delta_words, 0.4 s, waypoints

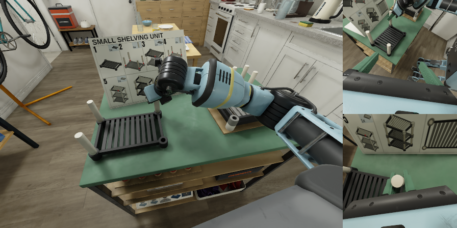R -67 342 414, -34 80 50, 83 0 56, 21. L -339 167 89, 62 66 42, 56 1 -83, 110. Base. Head -17 46. Camera 437, 0 72 69, 100 0 0

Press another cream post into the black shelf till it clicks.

R right 1 down 23 close 21 L right 0 B500500500
